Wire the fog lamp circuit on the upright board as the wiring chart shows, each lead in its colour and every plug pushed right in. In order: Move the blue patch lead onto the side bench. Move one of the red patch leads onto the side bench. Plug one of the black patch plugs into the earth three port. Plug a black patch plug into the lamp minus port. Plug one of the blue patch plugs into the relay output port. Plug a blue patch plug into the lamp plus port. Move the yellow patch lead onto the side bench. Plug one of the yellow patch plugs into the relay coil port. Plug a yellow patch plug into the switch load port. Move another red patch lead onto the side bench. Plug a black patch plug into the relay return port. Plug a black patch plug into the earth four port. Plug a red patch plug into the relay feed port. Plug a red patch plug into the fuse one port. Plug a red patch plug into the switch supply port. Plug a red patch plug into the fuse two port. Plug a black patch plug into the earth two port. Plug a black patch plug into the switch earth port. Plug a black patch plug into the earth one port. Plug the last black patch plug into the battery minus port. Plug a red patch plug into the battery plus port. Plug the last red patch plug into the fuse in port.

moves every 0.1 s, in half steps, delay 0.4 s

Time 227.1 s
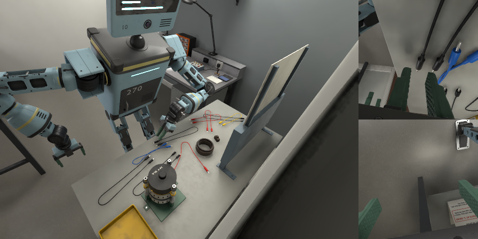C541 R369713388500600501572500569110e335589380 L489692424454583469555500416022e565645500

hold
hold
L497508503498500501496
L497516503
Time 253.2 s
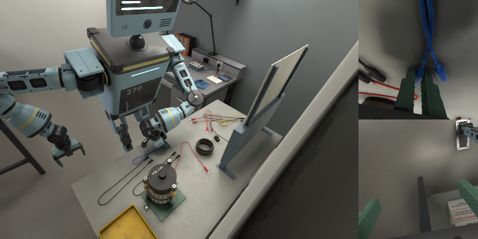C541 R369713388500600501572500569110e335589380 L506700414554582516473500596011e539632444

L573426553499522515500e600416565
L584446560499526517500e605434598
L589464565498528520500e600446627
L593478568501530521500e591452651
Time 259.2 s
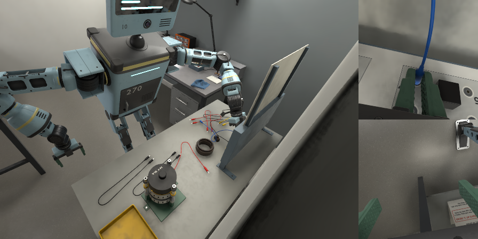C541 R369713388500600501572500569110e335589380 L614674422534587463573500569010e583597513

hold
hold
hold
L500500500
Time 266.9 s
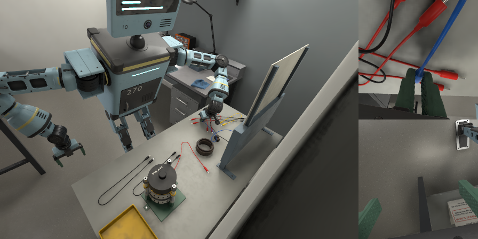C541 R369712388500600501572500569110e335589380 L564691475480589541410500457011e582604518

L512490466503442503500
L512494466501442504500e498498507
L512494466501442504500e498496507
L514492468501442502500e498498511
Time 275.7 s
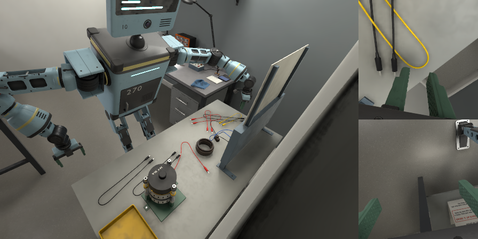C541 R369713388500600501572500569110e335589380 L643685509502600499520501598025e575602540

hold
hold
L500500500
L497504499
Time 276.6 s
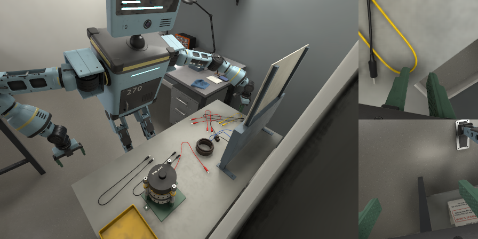C541 R369713388500600501572500569110e335589380 L645695513501600500518500598025e577608533

L493508498
L496510499
L497510499
L499510498
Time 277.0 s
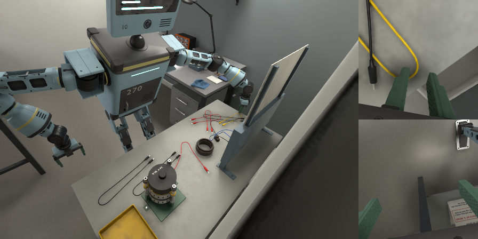C541 R369713388500600501572500569110e335589380 L644697512500600500518500598025e577609533

L500508500
L500508500
L500508500
L500510500
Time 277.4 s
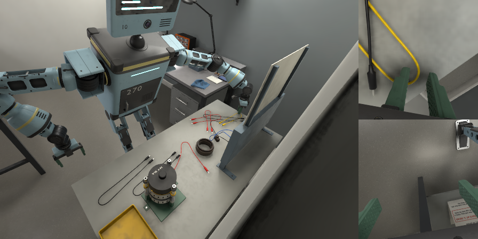C541 R369713388500600501572500569110e335589380 L643699512500600500518500598025e577610533

L500510500
L500510500
L500500500
hold
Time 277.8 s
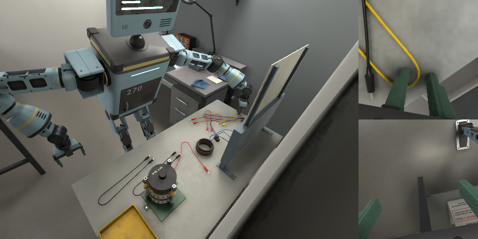C541 R369713388500600501572500569110e335589380 L643701512500600500518500598025e577611532

L502500499
hold
hold
hold
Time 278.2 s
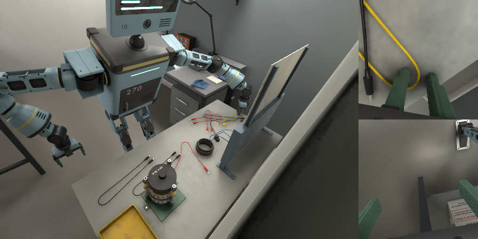C541 R369713388500600501572500569110e335589380 L643702512500600500518500598025e577611532

L500500500500500500475
hold
hold
L500498500
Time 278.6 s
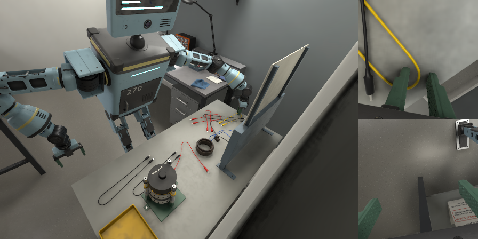C541 R369713388500600501572500569110e335589380 L643702512500600500518500598025e577611531

hold
hold
hold
hold
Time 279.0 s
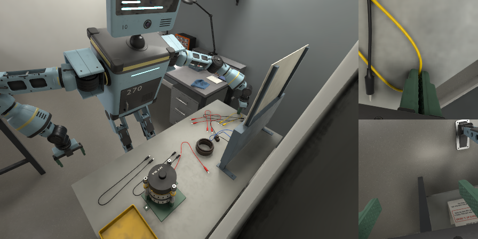C541 R369713388500600501572500569110e335589380 L643702512500600500518500598003e577611531

hold
L501500502
hold
hold
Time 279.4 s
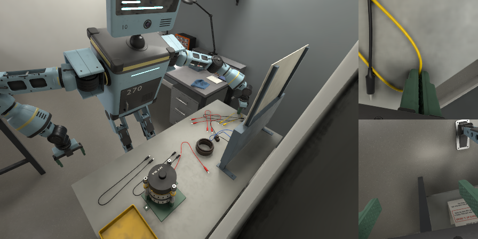C541 R369713388500600501572500569110e335589380 L643702512500600500518500598003e577611532

hold
hold
hold
L499492498
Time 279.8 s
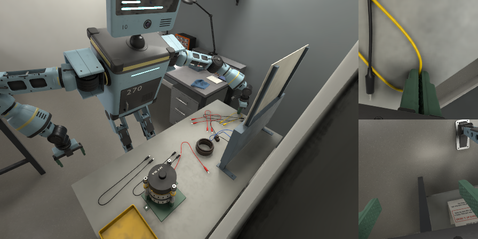C541 R369713388500600501572500569110e335589380 L643702512500600500518500598003e577611532

L497482497
L495472497
L495464497
L494454494498500501500
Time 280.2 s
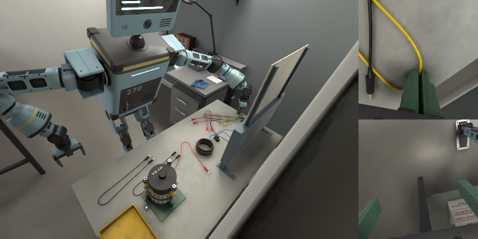C541 R369713388500600501572500569110e335589380 L643702512500600500518500598003e577611532

L491446492
L490434491
L489424491
L487414492
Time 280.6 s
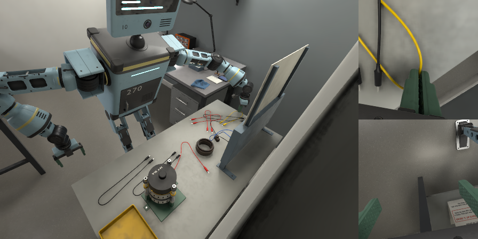C541 R369713388500600501572500569110e335589380 L642695511500600500518500598003e577608535

L486408490
L487404487501500502500
L487404487
L485404488
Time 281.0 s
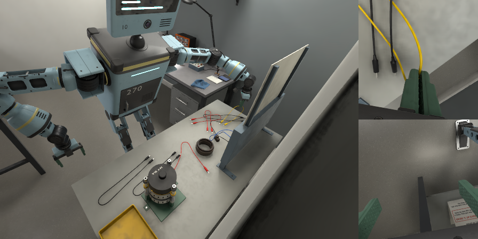C541 R369713388500600501572500569110e335589380 L640680509501600500518500598003e575602542

L485406488
L488412489
L490422491e502480499
L490432491499500503500
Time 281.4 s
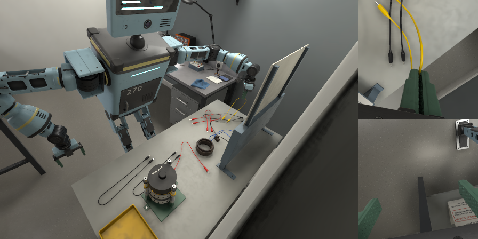C541 R369713388500600501572500569110e335589380 L637659507500600500518500598003e572597547

L490440491
L492452494
L494460496
L496468495
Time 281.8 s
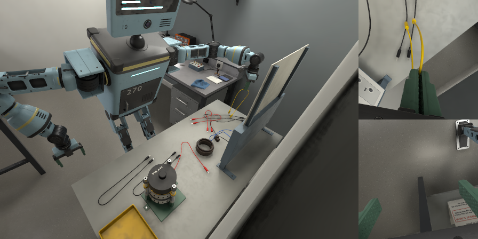C541 R369713388500600501572500569110e335589380 L635640505500600500517500598003e572593549

L497478497
hold
hold
L500500500
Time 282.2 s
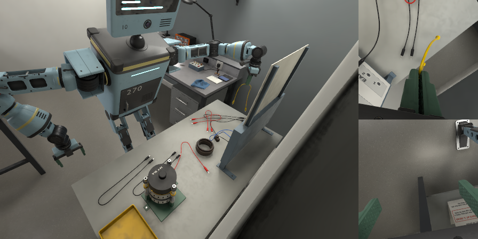C541 R369713388500600501572500569110e335589380 L633630503500600500517501598003e572591548

hold
hold
hold
hold
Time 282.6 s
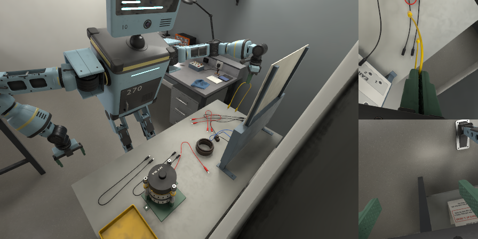C541 R369713388500600501572500569110e335589380 L633628503499600500517500598003e572590547

hold
hold
hold
hold
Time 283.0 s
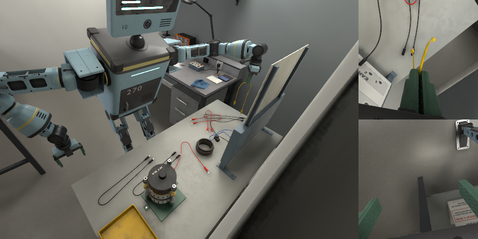C541 R369713388500600501572500569110e335589380 L633628503499600500517500598003e572590547

hold
hold
hold
hold
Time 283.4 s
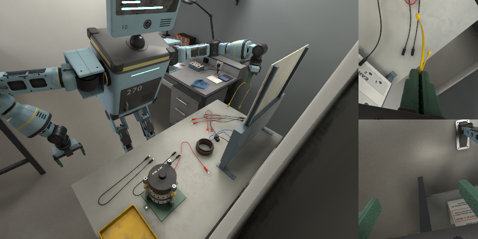C541 R369713388500600501572500569110e335589380 L633628503499600500517500598003e572590547

hold
hold
hold
hold
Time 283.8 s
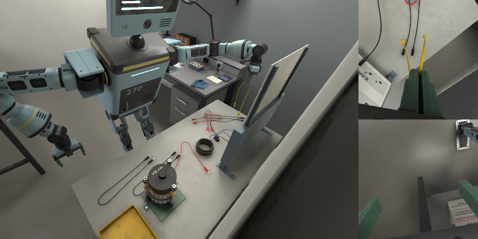C541 R369713388500600501572500569110e335589380 L633628503499600500517500598003e572590547

hold
hold
hold
hold
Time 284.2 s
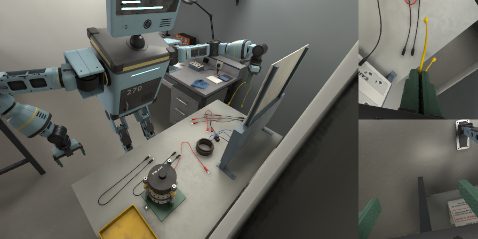C541 R369713388500600501572500569110e335589380 L633628503499600500517500598003e572590547

hold
hold
hold
hold
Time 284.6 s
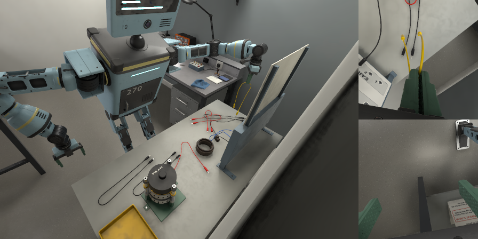C541 R369713388500600501572500569110e335589380 L633628503499600500517500598003e572590547

hold
hold
hold
hold
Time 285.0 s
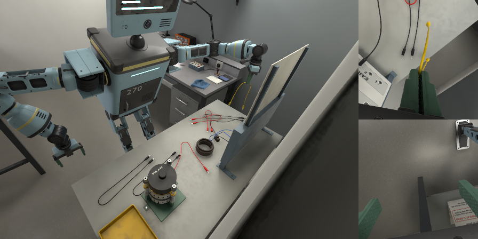C541 R369713388500600501572500569110e335589380 L633628503499600500517500598003e572590547

hold
hold
hold
hold
